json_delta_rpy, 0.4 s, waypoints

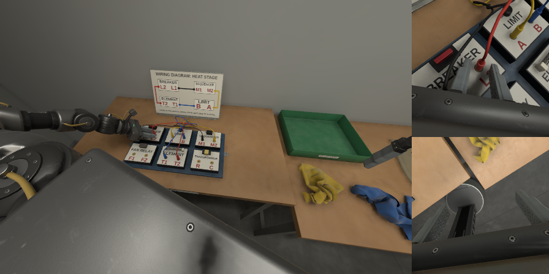R 435 -304 340, 0 0 -100, 0 -100 0, 110. L 391 511 64, 59 -38 -71, -54 -84 0, 30. Base. Head 28 53. Camera 115 35 641, 54 29 -79, 47 -88 0

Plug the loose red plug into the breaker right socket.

{"right": {"position": {"x": 0.9, "y": -0.7, "z": -0.4}}, "left": {"position": {"x": -13.5, "y": 4.1, "z": 70.0}, "rotation": {"roll": 0.1, "pitch": 0.0, "yaw": 0.1}, "grip": 0.42}, "base": {"forward": -0.4, "left": 0.0, "turn_left": 0.0}, "head": {"pan": -0.1, "tilt": 0.0}}
